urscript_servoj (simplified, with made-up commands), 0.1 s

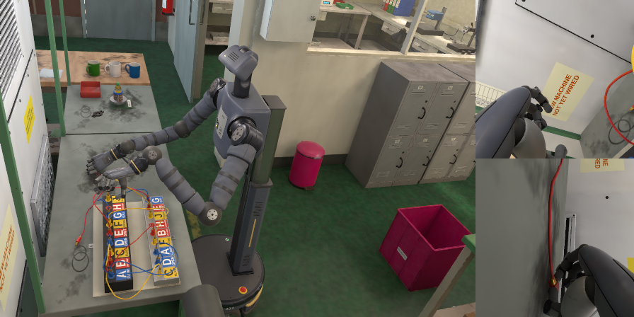R joints 28 18 -33 71 10 -24 -36, 703 -180 -1, 69 -34 -64, 54 83 13, 2, tips 18 33 107, 18 57 108, 7 44 71, -10 40 63, -21 39 56. L joints 34 35 -19 115 5 -85 11, 609 329 257, 33 44 -83, -94 9 -33, 35, tips 15 -12 111, 15 -81 112, 7 -44 74, -10 -40 66, -21 -39 59. Torso joints 782. Base. Camera 566 1497 1237, -29 -78 -55, -96 25 14
right: servoj([0.4835, 0.3161, -0.5770, 1.2372, 0.1731, -0.4183, -0.6267])
right: rq_move(249)
right: set_thumb([0.018, 0.033, 0.107])
right: set_index([0.018, 0.057, 0.108])
right: set_middle([0.007, 0.044, 0.071])
right: set_ring([-0.010, 0.040, 0.063])
right: set_little([-0.021, 0.039, 0.056])
left: servoj([0.5904, 0.6069, -0.3363, 1.9990, 0.0854, -1.4908, 0.1962])
left: rq_move(162)
left: set_thumb([0.015, -0.012, 0.111])
left: set_index([0.015, -0.081, 0.112])
left: set_middle([0.007, -0.044, 0.074])
left: set_ring([-0.010, -0.040, 0.066])
left: set_little([-0.021, -0.039, 0.059])
set_torso([0.782])
set_base([0.000, 0.000, 0.0000])

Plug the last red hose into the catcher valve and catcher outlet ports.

right: servoj([0.4794, 0.3215, -0.5744, 1.2512, 0.1736, -0.4230, -0.6243])
right: rq_move(254)
right: set_thumb([0.021, 0.056, 0.091])
right: set_index([0.024, 0.034, 0.090])
right: set_middle([0.007, 0.044, 0.068])
right: set_ring([-0.010, 0.040, 0.061])
right: set_little([-0.020, 0.039, 0.055])
left: servoj([0.5904, 0.6076, -0.3358, 2.0009, 0.0857, -1.4921, 0.1962])
left: set_middle([0.007, -0.044, 0.075])
left: set_little([-0.021, -0.039, 0.060])
